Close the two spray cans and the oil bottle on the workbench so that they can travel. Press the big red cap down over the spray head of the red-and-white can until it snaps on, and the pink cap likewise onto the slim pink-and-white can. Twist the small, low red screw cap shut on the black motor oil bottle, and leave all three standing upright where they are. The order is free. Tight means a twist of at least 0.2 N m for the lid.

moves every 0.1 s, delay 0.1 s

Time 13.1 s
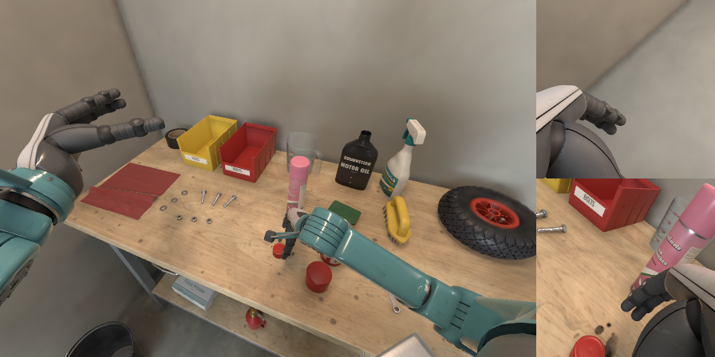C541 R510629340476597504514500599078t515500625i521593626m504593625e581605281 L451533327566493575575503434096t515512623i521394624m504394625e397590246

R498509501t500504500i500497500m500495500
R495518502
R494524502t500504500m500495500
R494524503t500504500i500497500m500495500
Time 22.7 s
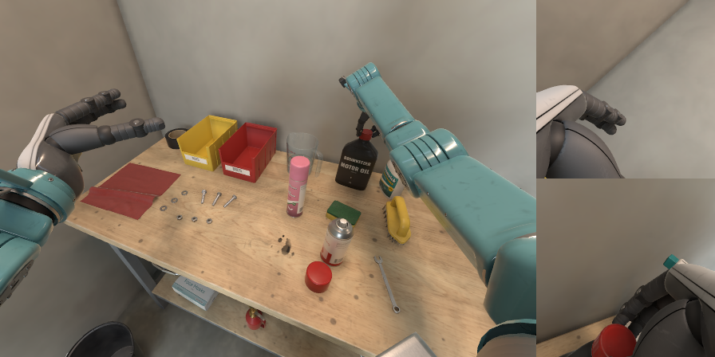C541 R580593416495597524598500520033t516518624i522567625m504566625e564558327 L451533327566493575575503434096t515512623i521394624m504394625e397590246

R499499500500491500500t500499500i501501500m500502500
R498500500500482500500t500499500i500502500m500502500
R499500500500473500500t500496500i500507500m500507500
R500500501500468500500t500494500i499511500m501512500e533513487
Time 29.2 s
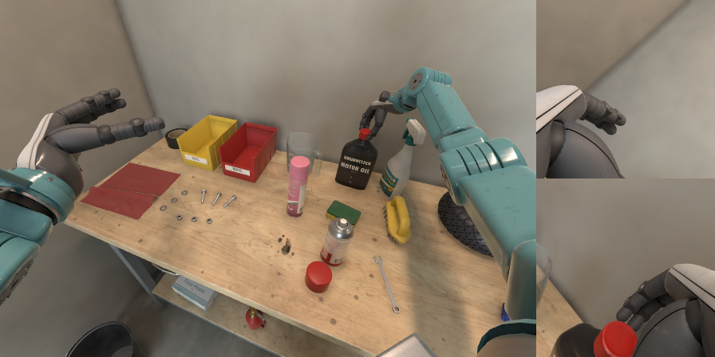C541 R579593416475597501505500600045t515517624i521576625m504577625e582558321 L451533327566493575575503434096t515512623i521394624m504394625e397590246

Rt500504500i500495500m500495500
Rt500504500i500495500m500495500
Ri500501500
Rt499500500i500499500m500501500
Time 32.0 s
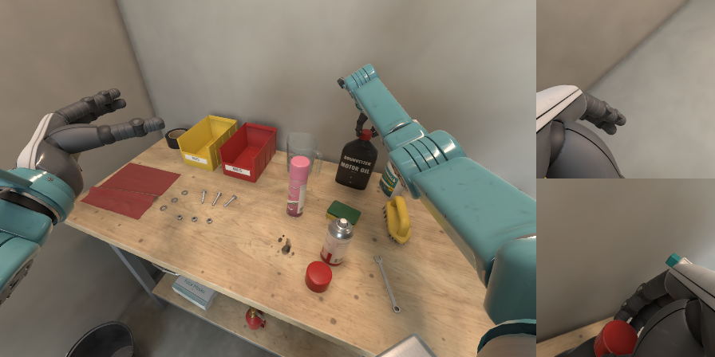C541 R579594416495597524598499521033t516523624i522571625m504571624e564558327 L451533327566493575575503434096t515512623i521394624m504394625e397590246

R501500500499499500500t500499500i499502500m500502500
R501499499499491500500t500499500i500502500m500502500
R501499500500482500500t499494500i500505500m500506500e525513491
R502500500500474500500t499492500i500506500
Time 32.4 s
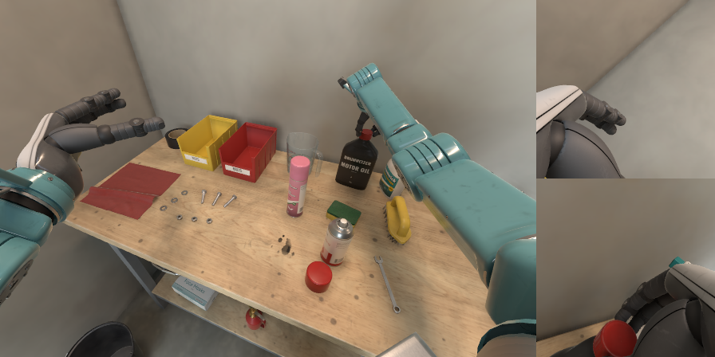C541 R579593416493597523596500529037t516521624i522574625m504573625e566559326 L451533327566493575575503434096t515512623i521394624m504394625e397590246

R501500500500468501500t499495500i499504500
R501500501500466501500i499501500
R501500501500466500500m500500501
R501500501500465500500
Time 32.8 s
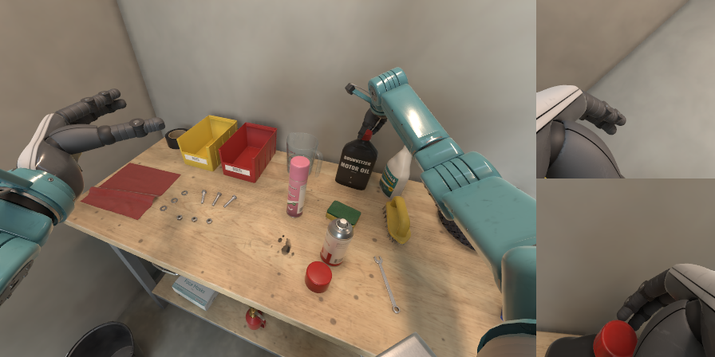C541 R579594416484597517573500569048t515515624i521578625m504578625e578565321 L451533327566493575575503434096t515512623i521394624m504394625e397590246

R501500501500465501500
R501499502500466501500
R500499502500467501500
R500499501500472500500
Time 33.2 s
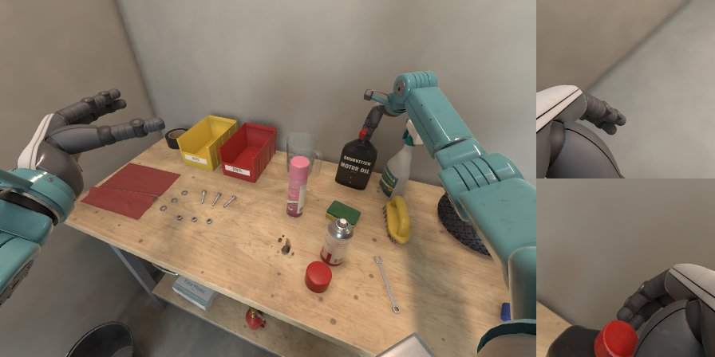C541 R579593416477597507530500595048t515515624i521578625m504578626e584564319 L451533327566493575575503434096t515512623i521394624m504394625e397590246

R500500501501479500500
R500500500500488500500
hold
hold
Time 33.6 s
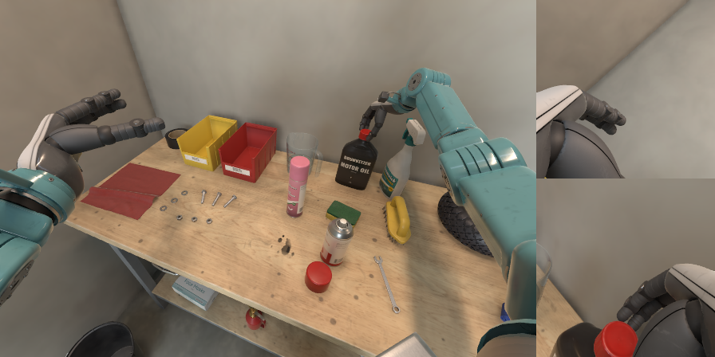C541 R579593416476597501504500600048t515515624i521578625m504578626e582558321 L451533327566493575575503434096t515512623i521394624m504394625e397590246

R500501500
Rt500503501i500497500m500497500
Rt500505501i500495500m500495500
Rt500505500m500495500
Rt500505500i500495500m500495500
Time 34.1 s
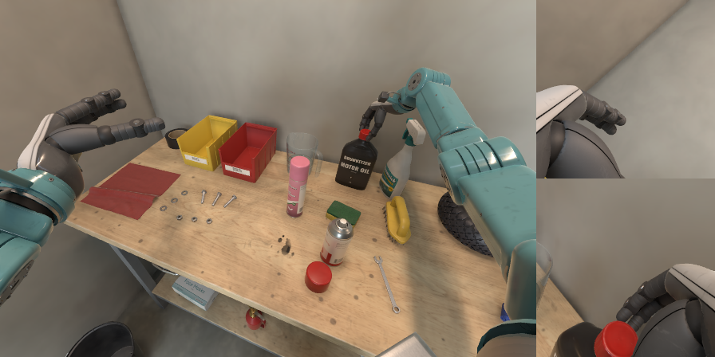C541 R579593416476597501505500600043t515517625i521575625m504575626e582558321 L451533327566493575575503434096t515512623i521394624m504394625e397590246

Rt500505500i500495500m500495500
Rt500504500i501500500m500494500
Rt500506499i500496499m500498499
Rt501519495i500488497m500494497
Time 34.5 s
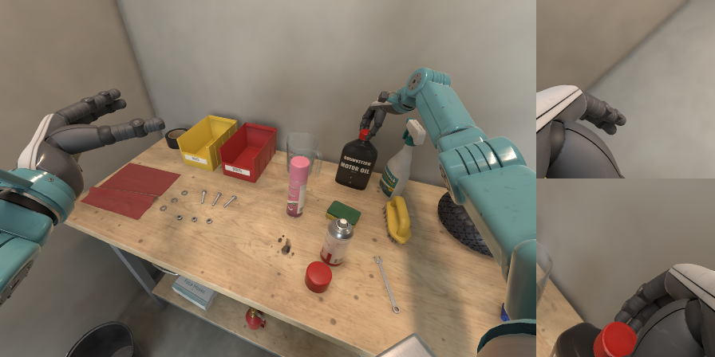C541 R579593416476597501505500600035t515521625i521572626m504570626e582558321 L451533327566493575575503434096t515512623i521394624m504394625e397590246

Rt503531489i499480494m500490495
Rt502524493i499484496m500491497
R500501500500501500500t502525492i499482495m501489497
R500506500500509500500t503527492i499481495
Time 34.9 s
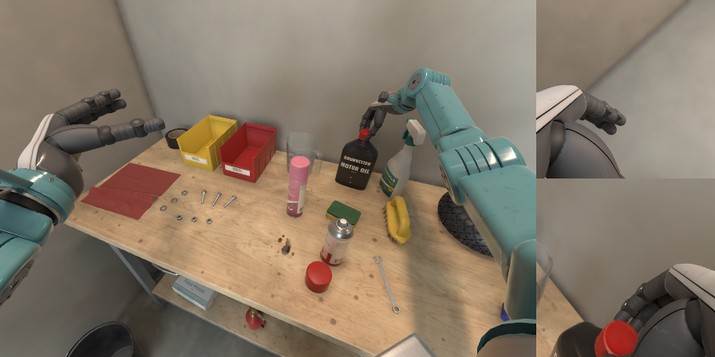C541 R579594416476597501504500600032t515524624i521571625m504571625e582558321 L451533327566493575575503434096t515512623i521394624m504394625e397590246

R500512499500519500500t503529490i499480494m501488496
R500516499500527500500t504533488i499478493m500487496
R500520499499532500500t504535487i499477493
R499520499498534500500
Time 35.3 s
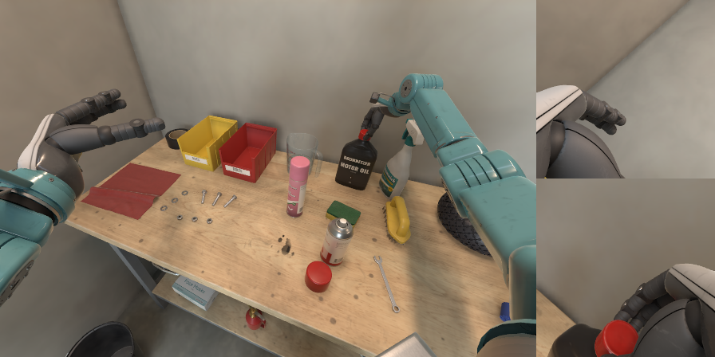C541 R579594417477597508528499596031t516524624i522570625m504570625e585563319 L451533327566493575575503434096t515512623i521394624m504394625e397590246

R498520499498535500500
R498520500497535500500t503534487
R498520501497536500500
R499520501497536499500
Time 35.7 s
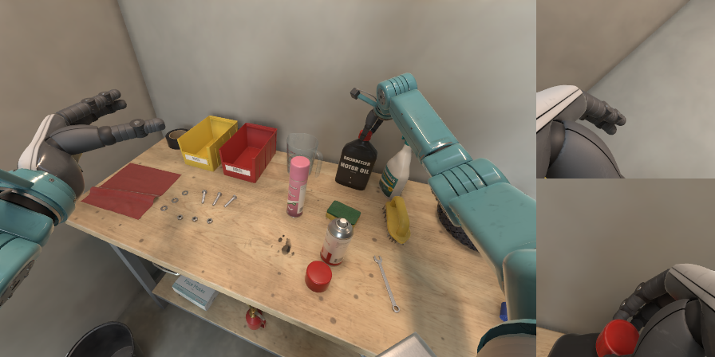C541 R579594417482596519570499572031t513525624i523570625m504571625e581567320 L451533327566493575575503434096t515512623i521394624m504394625e397590246

R499520501497535499500
R500520500497530500500
R501519499497523500500
R501519498497514500500
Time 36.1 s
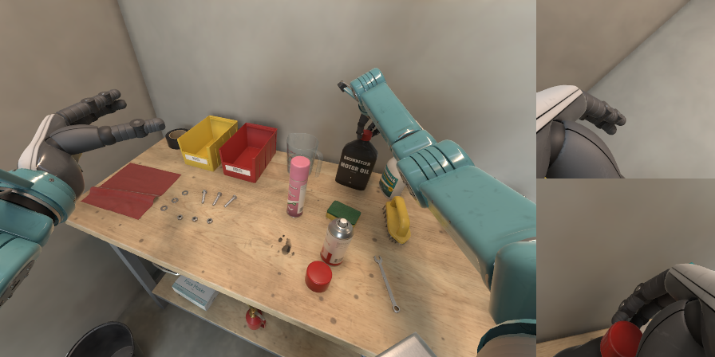C541 R579595418492596525595499533030t507525623i524567625m504572625e567561326 L451533327566493575575503434096t515512623i521394624m504394625e397590246

R501519498
hold
hold
R501514498t506517496i498490497m500492498
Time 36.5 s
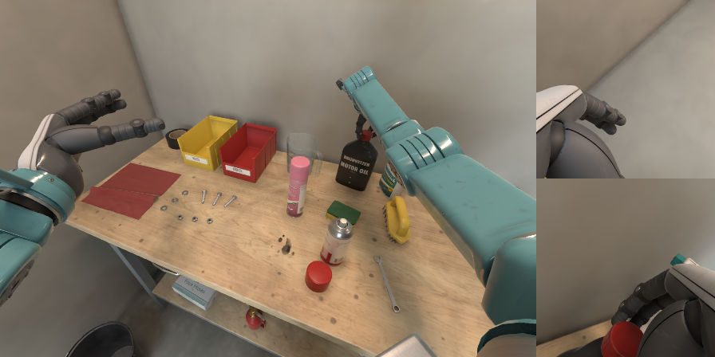C541 R579595418495597525598499522029t506526623i524567625m504573625e563557328 L451533327566493575575503434096t515512623i521394624m504394625e397590246

R501508498t500501500i500499500m500499500
R502504499t500499500i500501500m500501500
R501501499t500499500i500501500m500502500
R500498499t501499500i500502500m500502500
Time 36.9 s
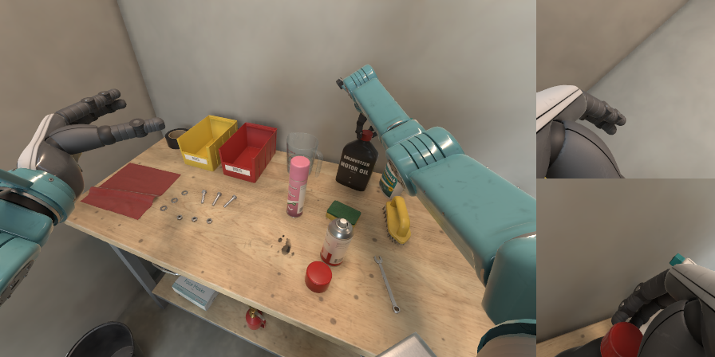C541 R579594417495597524598500522033t505523623i524568625m505574625e563557327 L451533327566493575575503434096t515512623i521394624m504394625e397590246

R500497499500501500500t500498500i500502500m500503500
Rt504491501i499510500m500507500
R500499500t507490501i499513500m500508500
Rt507492501i498510500m500504500
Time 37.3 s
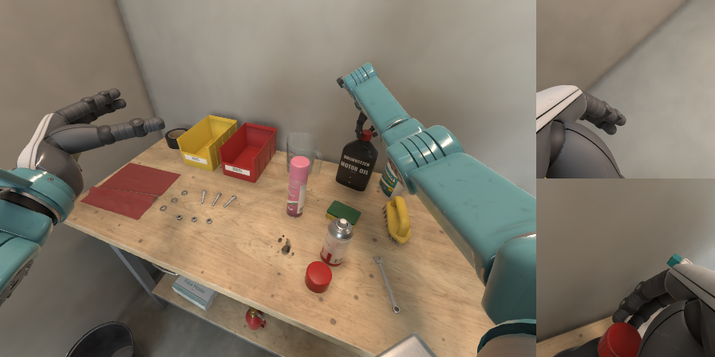C541 R579594417495597523598500520040t506520623i524572625m505578626e562557327 L451533327566493575575503434096t515512623i521394624m504394625e397590246

Rt505496501i498504500
R500498500t503499500i498500500 L501502500
R500490499500496500500t502500500 L507511500499503502500
R501480496500491500500e521506495 L513521499498507505500
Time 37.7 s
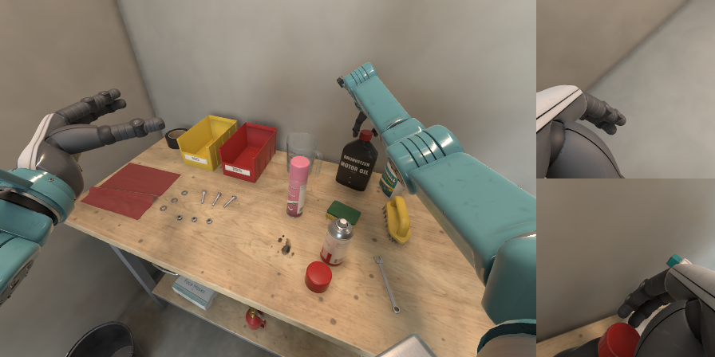C541 R579593417495597523598500520055t513512624i521582625m505582626e562556327 L451534327566493575575503434096t515512623i521394624m504394625e397590246

R504472488500487500500t501500500 L520532499496510508500
R505467480500484500500 L524538499496512509500e491501486
R505464475500483500500 L526541500496513509500
R504465472499482501500 L526542499495513509500
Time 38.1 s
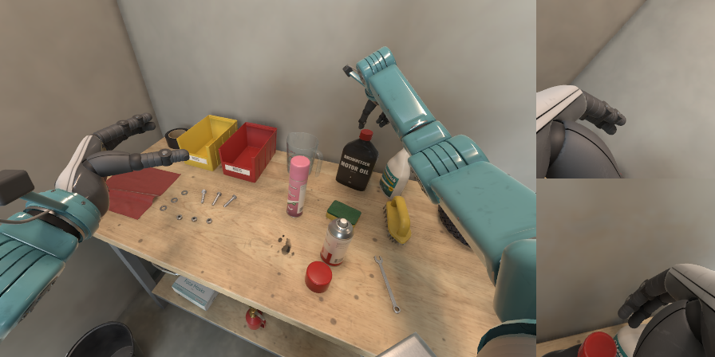C541 R580582412492597523593499537055t515512624i521582625m505582626e574560324 L459546326576503565565507424096t515512623i521394624m504394625e395592241

R503465470499482501500 L527543500495513509500
R503465470499483500500 L527542500496512509500
R502467474499484500500 L527542500496511509500e500499500
R501470478499486501500 L527542500496511508500e501499504
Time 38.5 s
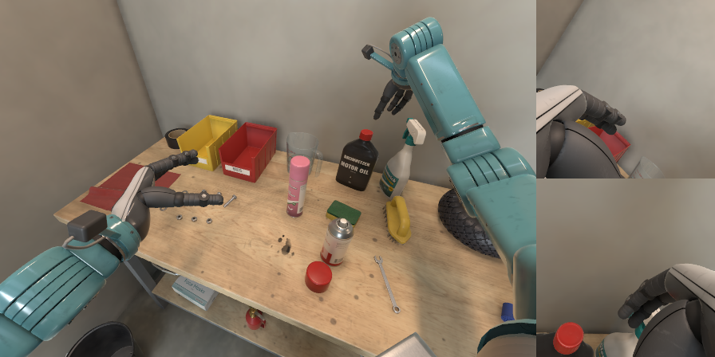C541 R581565398486597519579499562055t515512624i521582625m505582626e590560317 L473567325586519548547510412096t515512623i521394624m504394625e394593238

R500476484499490501500 L527542501497511508500e504500506
R500484489500493500500 L527542501497510508500e506501508
R500491495 L528541501496510507500e508500510
L528542500496510507500e509500513
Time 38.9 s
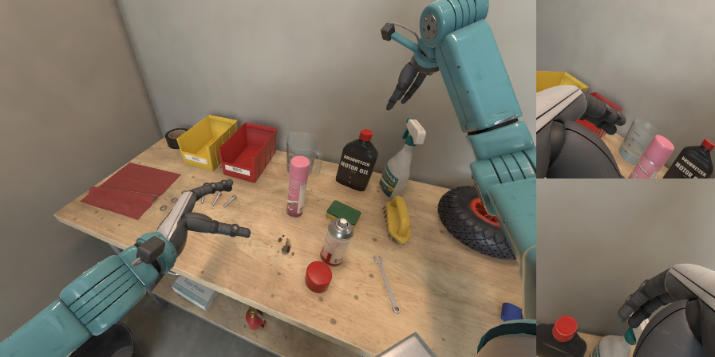C541 R580557392483597517570499571055t515512624i521582625m505582626e593558315 L483583325589530535534510406096t515512623i521394624m504394625e396593240

L528542500496510508500e510498515
L527542501496510508500e511497518
L528541500496511508500e512495520
L529541500497511508500e514493523
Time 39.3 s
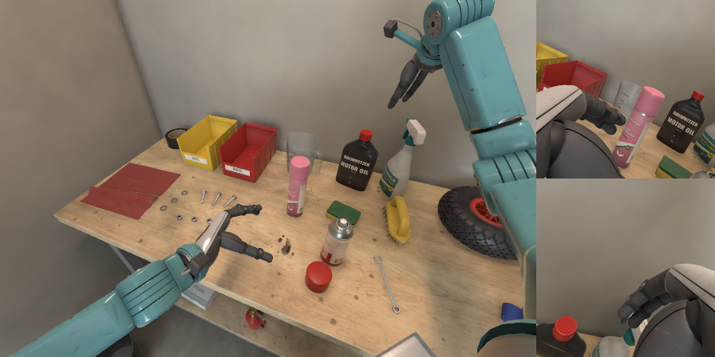C541 R580556392483597517570500572055t515512624i521582625m505582626e593558315 L497604324589542518516507402096t515512623i521394624m504394625e402592248

L529541500497511509500e517491525
L529541500496511509500
L526536499496510508500
L522530499497508506500
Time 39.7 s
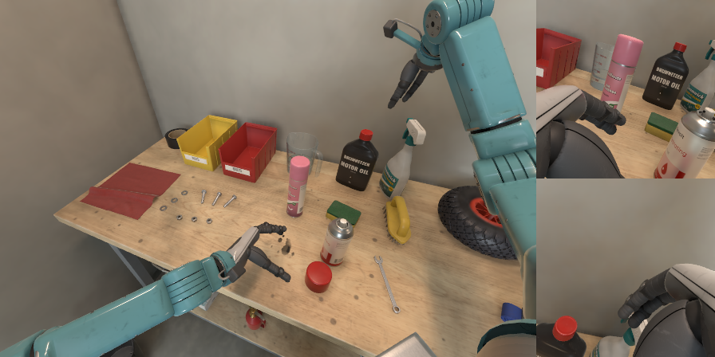C541 R580556392483597517570500572055t515512624i521582625m505582626e593558315 L508620323585552503501504400096t515512623i521394624m504394625e408589256

L517523500498506505500
L512516500499504503500
L506509500499502502500
hold
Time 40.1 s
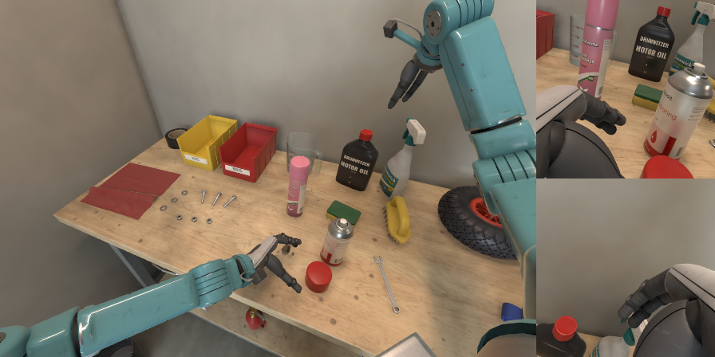C541 R580556392483597517570500572055t515512624i521582625m505582626e593558315 L515630323581558493491501400096t515512623i521394624m504394625e415587263

hold
hold
L508506499t500496501i500505501m500505500
L516513499
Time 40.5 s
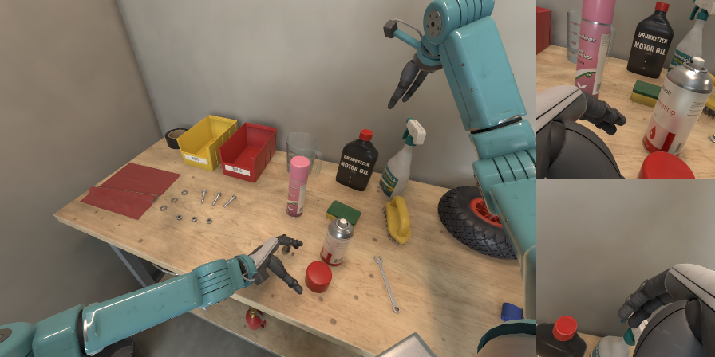C541 R580556392483597517570500572055t515512624i521582625m505582626e593558315 L516631323580559492491500400096t515512623i521394624m504394625e416586263

L521516499i500505501m500505500
L521517499t500494500i500506500m500505500
L519516499t500494500m500505500
L517513499t500495500i500504500m500505500
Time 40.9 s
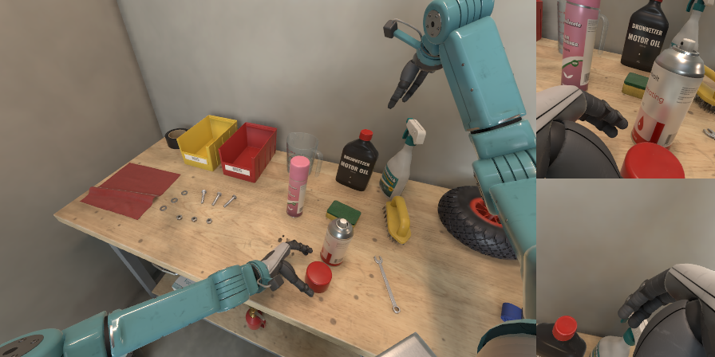C541 R580556392483597517570500572055t515512624i521582625m505582626e593558315 L523637322581559492491500400091t515507624i521401626m504400625e424591263

L512509499t500495500i500504500m500505500
L507506499t500494500i500505500m500505500
L503503499t500494500m500505500
L501501500t500494500i500504500m500505500
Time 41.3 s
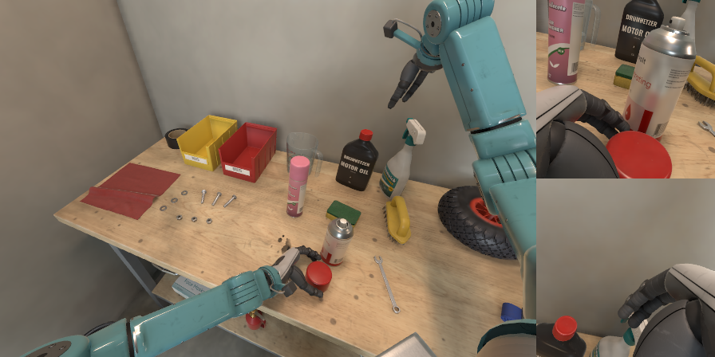C541 R580556392483597517570500572055t515512624i521582625m505582626e593558315 L529642322581559492491500400077t515499624i521408625m504406625e431594262

Lt500494500i500505500m500505500
Lt500495500i500505500m500505500
Lt500495500i500505500m500505500
Lt500495500i500505500m500505500
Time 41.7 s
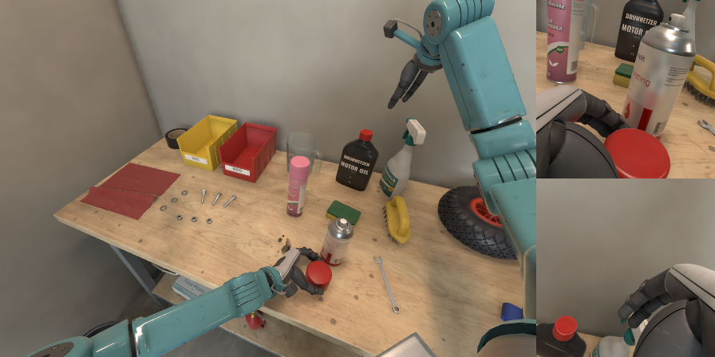C541 R580556392483597517570500572055t515512624i521582625m505582626e593558315 L529642322580559493491500400063t515492624i521414625m504413625e431594261

Lt500499500i500501500m499500500
Lt500495500i500502500m500501500
Lt500490500i500504500m500502500
Lt500488500i500506500
Lt500490500m500503500
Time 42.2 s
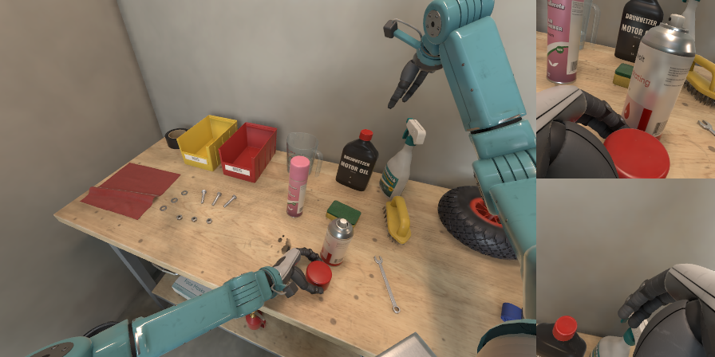C541 R580556392483597517570500572055t515512624i521582625m505582626e593558315 L529642322580559493491500400060t515490625i521415625m504414625e431594261

Lt500490499i500508499m500505499
L500498500m500506499
L498488501
L494475503500499500500e486490506
L488464507500498500500t501489499i500506500m500503499e480484510
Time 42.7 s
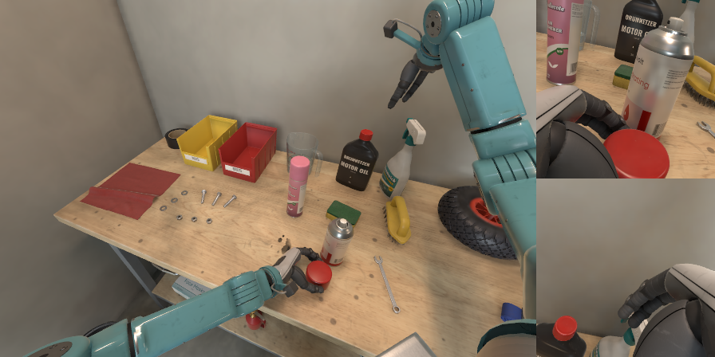C541 R580556392483597517570500572055t515512624i521582625m505582626e593558315 L529640322580559493491500400059t515490624i521417625m504416625e430593262

L485457511500498500500e477479512
L484455514500498500500e479475514
L486455516500498500500e482472515
L491454519500497500500e490470516
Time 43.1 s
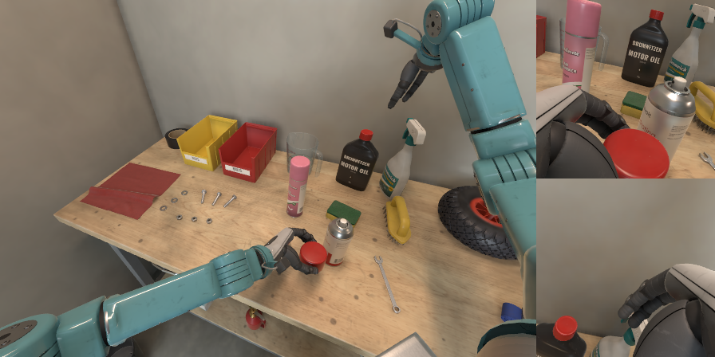C541 R580556392483597517570500572055t515512624i521582625m505582626e593558315 L523623326581559495494500400058t515489624i521417625m504415625e421585267

L498456521500497500500e498470517
L507463520500498500500
L513471519500498500500
L515479515
